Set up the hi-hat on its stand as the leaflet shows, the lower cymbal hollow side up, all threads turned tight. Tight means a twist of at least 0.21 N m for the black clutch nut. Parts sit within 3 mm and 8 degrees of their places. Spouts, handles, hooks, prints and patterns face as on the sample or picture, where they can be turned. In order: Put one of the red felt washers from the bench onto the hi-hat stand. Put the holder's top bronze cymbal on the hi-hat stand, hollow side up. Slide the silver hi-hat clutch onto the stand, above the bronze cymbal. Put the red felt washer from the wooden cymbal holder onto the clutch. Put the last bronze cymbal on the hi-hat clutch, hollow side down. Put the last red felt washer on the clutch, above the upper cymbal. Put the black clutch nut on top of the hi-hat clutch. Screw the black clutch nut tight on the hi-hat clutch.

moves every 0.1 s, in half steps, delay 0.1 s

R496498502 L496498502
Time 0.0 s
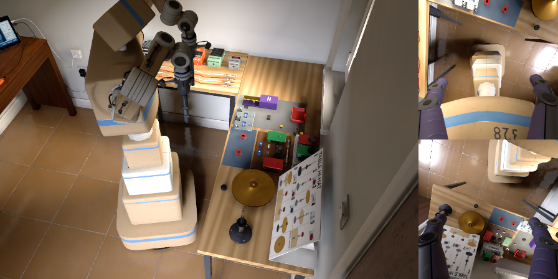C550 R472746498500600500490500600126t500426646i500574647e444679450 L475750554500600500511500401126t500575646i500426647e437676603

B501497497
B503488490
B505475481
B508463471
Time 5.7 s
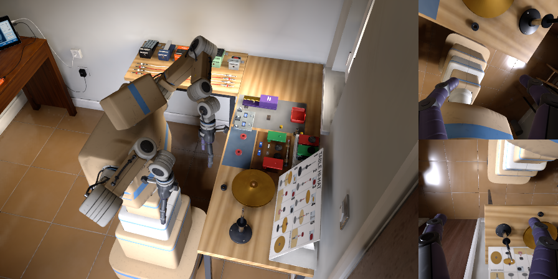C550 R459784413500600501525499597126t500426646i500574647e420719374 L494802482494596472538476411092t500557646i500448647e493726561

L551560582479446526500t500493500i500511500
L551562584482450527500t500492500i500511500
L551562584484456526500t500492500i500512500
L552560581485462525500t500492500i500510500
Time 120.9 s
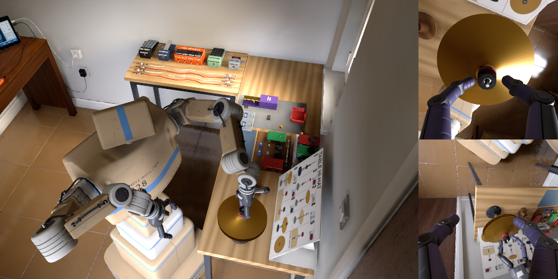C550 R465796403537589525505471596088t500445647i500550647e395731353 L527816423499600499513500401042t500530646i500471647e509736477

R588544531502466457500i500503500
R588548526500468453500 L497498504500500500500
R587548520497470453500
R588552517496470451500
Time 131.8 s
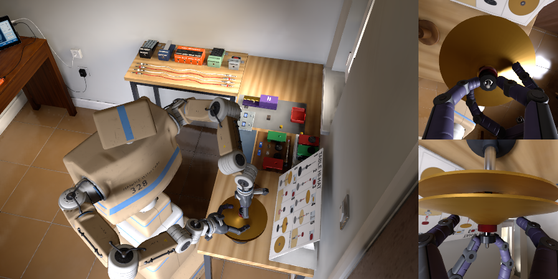C550 R522825421573548549444500583090t500447646i500553647e427774355 L527817424501600500479500402021t500519644i500482645e507734478

L495498503502614499500e499504494
L495498503502616499500e499506494
L495498503501614502500
L495496503501608502500e494498496
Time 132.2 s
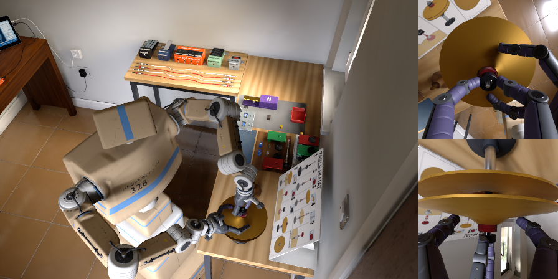C550 R522825421573547549444500583090t500447646i500553647e427774355 L527817423501600500419501441021t500519644i500482645e507733478

L495496504500586500500
L495498504500556500500t500482492i500527488
L495498504500526500500t500494498i500510497
Rt500499500 L497496504500510500500t500501500i500499500
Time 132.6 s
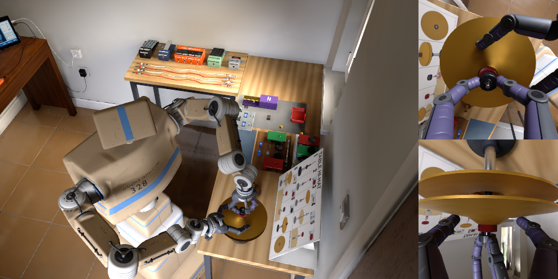C550 R522825421573547549444500583090t500447646i500553647e427774355 L526817423501600500400501492022t500519644i500481645e506732478

L497498504t500503500i500498500
L497498504t500503500i500498500
hold
L499498503500492500500
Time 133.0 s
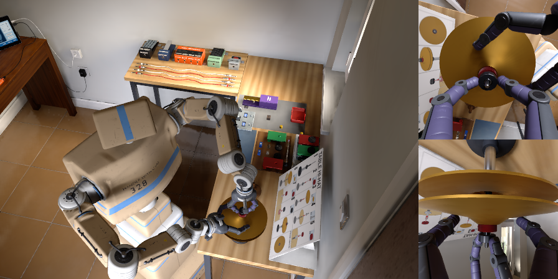C550 R522825421573547549444500583090t500446646i500553647e427774355 L526817424501600500400501494028t500522644i500478646e506732478

L499498503500454500500
L498498501500414500500
L496498502498396501500
Ri500499499 L497498504498390501500t500499500
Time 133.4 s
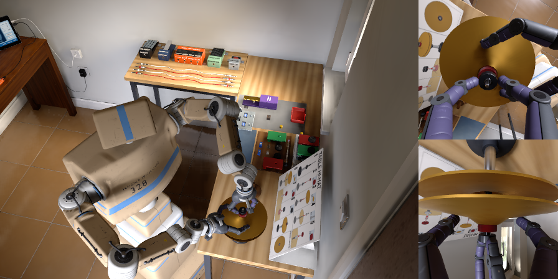C550 R522825421573547549444500583090t500446646i500553647e427774355 L526817423501600500411501453029t500523645i500477646e508734478

L497498504500390500500i500501499
L498498501500390500500t500501500i500499500
L496498502500392500500i500498500e502514490
L497498504500390500500t500502501e499506494
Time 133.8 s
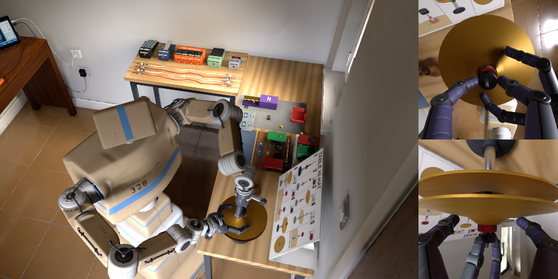C550 R522825421573547549444500583091t500446646i500553646e427774355 L526816423501600500473500404030t500523645i500477646e510738477

Ri500499501 L497498504500392500500e497504493
Rt500501500 L499498503500392500500t500502501i500499501e497504493
L498498501500390500500i500498501e497506493
L498498501499390498500e497504495
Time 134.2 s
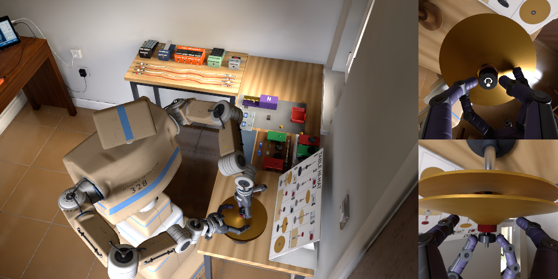C550 R522825421573547549444500583091t500446646i500553646e427774355 L526816424500600500550500413033t500525646i500475646e510738477

L497500504499388498500t500501500e497504495
L497498504500390500500e496502495
L497498504498390501500e498504492
L498496501498392501500e499504494
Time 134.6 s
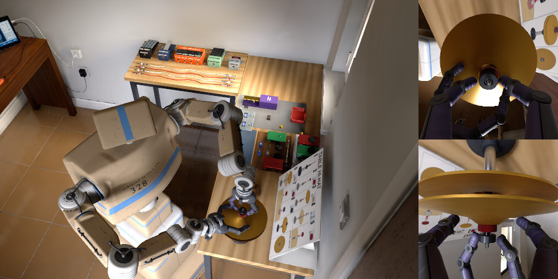C550 R522825421573547549444500583090t500446646i500553646e427774355 L526817424501600500597499477035t500526646i500474647e510738476

L499498503500390500500e497504495
L497498504500390500500e497504493
Rt500501500 L496498502500388500500e497506495
L499498503498390501500e500506496
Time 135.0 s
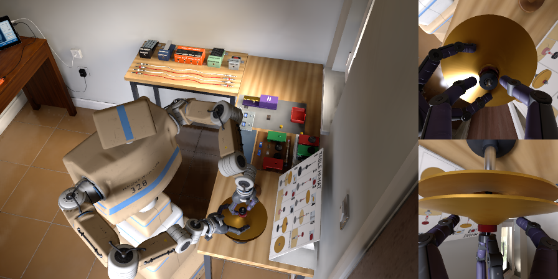C550 R522825421573547549444500583090t500446646i500553646e427774355 L526817424500600501584499554035t500526646i500474647e510738476

Ri500499501 L499498503500392500500e498504496
L497498504500390500500e498502496
L496498502499388498500e498502496
L497498504497388499500e503504496
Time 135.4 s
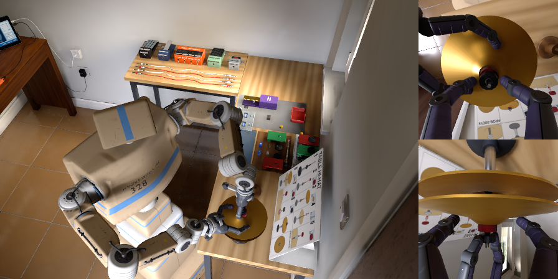C550 R522825421573547549444500583090t500446646i500553647e427774355 L526817424500600501520499598035t500526646i500474647e510738476

Ri500499500 L499498503498388501500e501504497
L499498503498390501500t500496500i500505500e500504496
Rt500503500i500497500 L499498503500390500500
Rt500507500i500491500 L497498504500398500500t500496500i500505500e504512494
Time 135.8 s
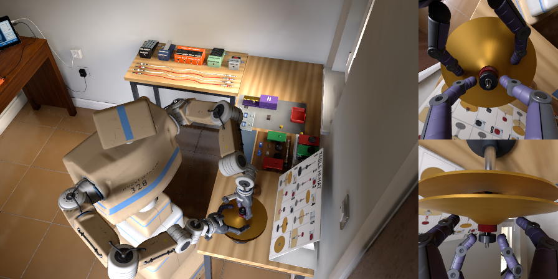C550 R522825421573547549444500583090t500446646i500553647e427774355 L526816423500600500443500582032t500524646i500476647e510738476

Rt500508500i500490500 L497498504500434500500t500496500i500505500
Rt500506500i500491500 L497498504499476498500t500500501i500501499
Rt500502500i500495500 Lt500490497i500516494
Rt500499500i500499500 L498498501500500500500t500481492i500529486
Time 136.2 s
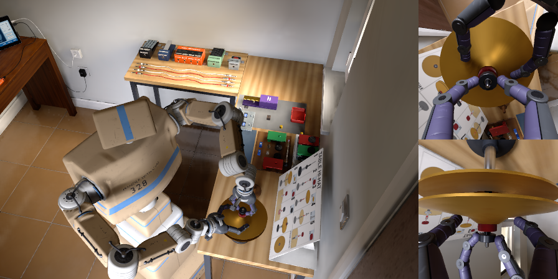C550 R522825421573547549444500583080t500451646i500548647e427774355 L526817424501600500415501553026t500522646i500479647e511739477

Ri500501500 Lt500477489i500534483
Rt500498500 Lt500479491i500531485
Rt500498500i500502500 L497496504i500530486
Rt500498500 Lt500480492
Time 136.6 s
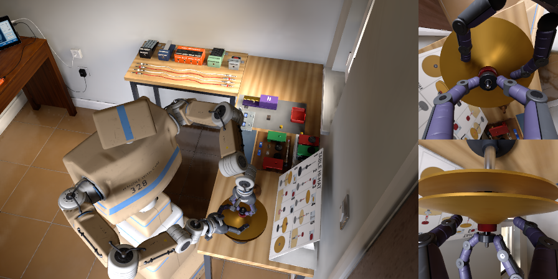C550 R522825421573547549444500583081t500450646i500548647e427774355 L526817424500600500415500553022t500520645i500481646e511739476

R498504501t500498500i500503500 L497496504500524500500t500481492i500529487
R496510502 L497498504500568500500i500528487
R496516502t500498500 L497498504500600500500t500482492i500528488
R496520502 L497498504500614500500i500527488e484482499
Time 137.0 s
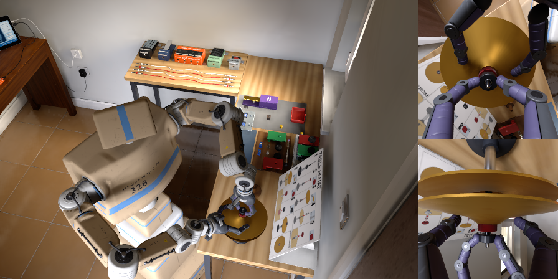C550 R522826421573547549444500583084t500449646i500549647e427775355 L526817424500600500445500583022t500520645i500481646e510737477

R498524501 L499498503501614502500
R498530501 L499498503501614502500t500482493
R498532501e508508507 L499498503500614500500e494496496
L499498503500612500500e500504496
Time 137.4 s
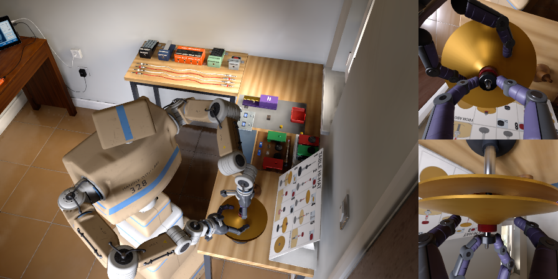C550 R522826421574545550444500583084t500449646i500549646e427776355 L526817424500600500526500597022t500520645i500481646e507734477

L498498501501612502500
L498498501501612502500e497504495
L498498501500616500500t500482493i500526489e503508496
L498498501500616500500
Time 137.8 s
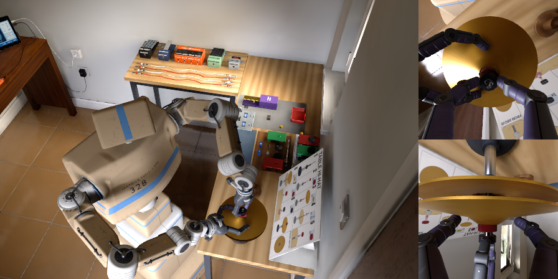C550 R522826421574545550444500583084t500449646i500550646e427776355 L526817424500600501583500556022t500520645i500482646e507735477

Ri500502501 L498498501500614500500t500483493i500524490e499502498
L498498501501614502500e501506497
L498498501501616502500i500523490e501504497
L498498501500616500500t500484494i500522491e499502498
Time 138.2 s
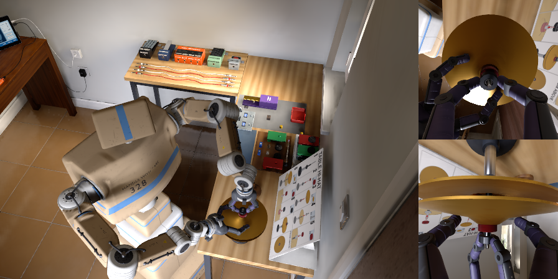C550 R522826421574545550444500583084t500449646i500550646e427776355 L526817424500600501597500475022t500520645i500482646e507735476

L498498501500612500500
L498498501501614502500e500502500
L496498502501616502500e504504498
L496498502501616502500i500521491
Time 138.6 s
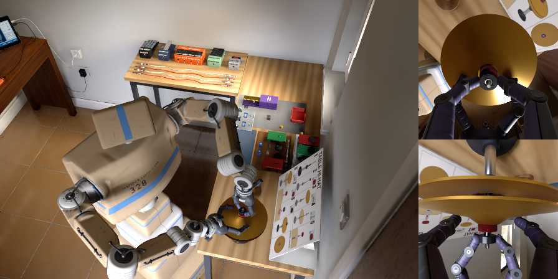C550 R522826421574545550444500583085t500449646i500550646e427775355 L526817424501600501538501407022t500520646i500481646e507734476

L496498502500614500500e500500500
L496498502498614501500t500485494e504506500
L496498502499616503500e503504501
L496498502501614502500e499502498
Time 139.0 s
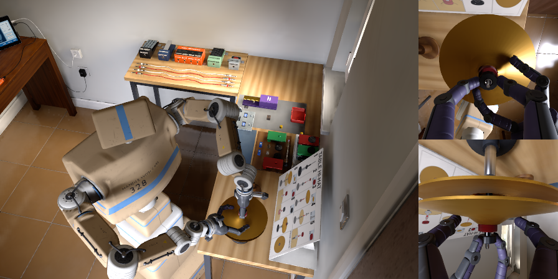C550 R522826421574545550444500583085t500449646i500550646e427776355 L526817424501600500467501406022t500520645i500481646e507734477

L496498502500616500500e499500498
L496498502500614500500e500500500
L497496504500600500500t500485494i500523490
L497498504501578502500
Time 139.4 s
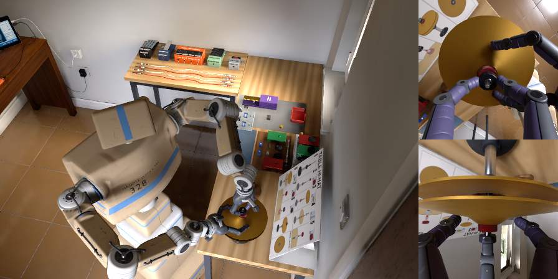C550 R522826421574545550444500583085t500449646i500550646e427775355 L526817424501600500408501461022t500520645i500481646e507733477

L497498504501550502500t500492497i500513496
L497496504498522501500t500501500i500501500
Lt500502500i500498500
Lt500504500i500497500
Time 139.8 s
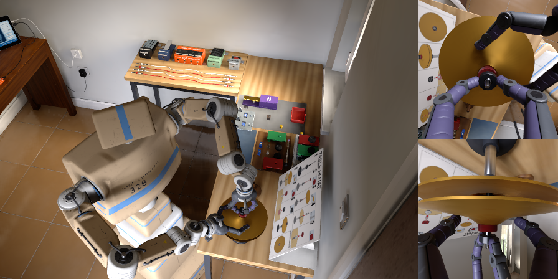C550 R522826421574545550444500583085t500449646i500550646e427776355 L526817424501600500400501492025t500520645i500479647e506732478

Lt500504500i500497499
hold
hold
Li500499500
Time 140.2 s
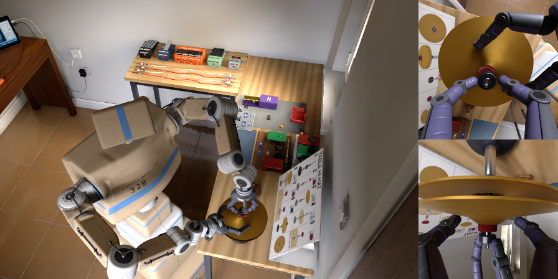C550 R522826421574545550444500583085t500449646i500550646e427776355 L526817424501600500400501491033t500525645i500475646e506732478

L501500502500476500500t500501500
L501500502500432500500i500499501
L501498502500402500500t500502501
L502498504500392500500
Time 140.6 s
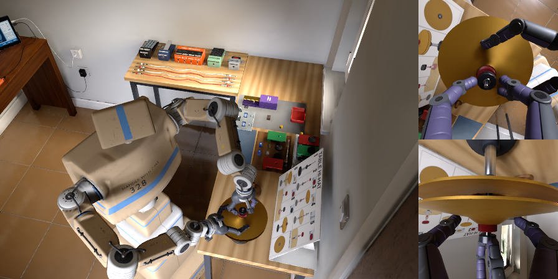C550 R522826421574545550444500583085t500449646i500550646e427776355 L526817423501600500417501444035t500526646i500474647e507734477

L500498504500388500500
L499500503500388500500
L499500503500392500500
L499498503499392498500e500506496
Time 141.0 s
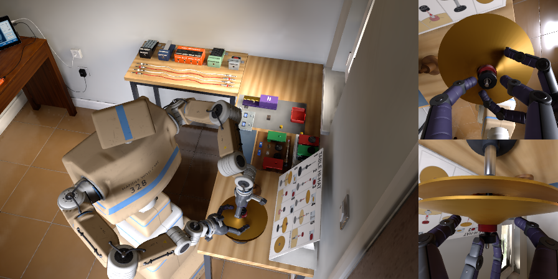C550 R522826421574545550444500583085t500449646i500550646e427776355 L526817424500600500485500401036t500527646i500474647e510738476

L499498503499392498500e496500497
L500498504500390500500e498502496
L502500504500390500500e498502496
L501500502500390500500e496500497
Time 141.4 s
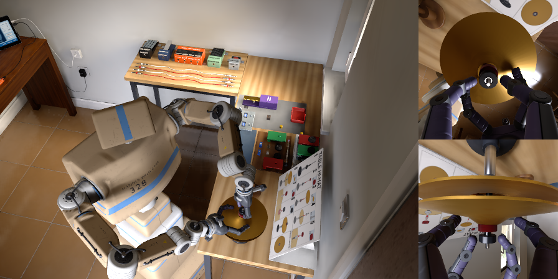C550 R522826421574545550444500583085t500449646i500550646e427776355 L526817424501600501552500415036t500527646i500474647e510738476

L499498503500390500500e496500497
L499498503500392500500e499504498
L499498503500388500500e499504498
L499498503500388500500e500504500
